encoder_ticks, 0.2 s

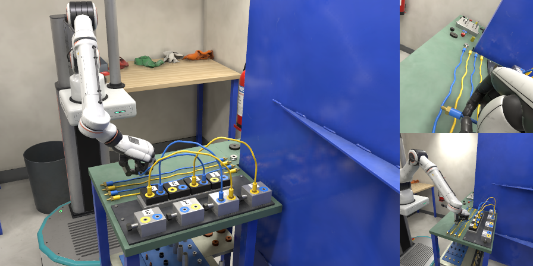R joints 9 46 93 -114 -71 81, 598 62 47, -14 6 -99, 15 99 4, 0, tips 23 55 155, 27 73 157, 9 62 92, -14 59 82, -31 59 74. Torso joints 590. Base. Camera 1834 -303 787, -82 40 -41, 43 90 2
2148,2566,3108,755,1241,2970,0,23,55,155,27,73,157,9,62,92,-14,59,82,-31,59,74,590,0,0,2048

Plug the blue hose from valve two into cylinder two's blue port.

2119,2506,3135,780,1236,2944,0,26,71,147,30,58,148,9,63,90,-15,59,80,-30,59,72,590,0,0,2048
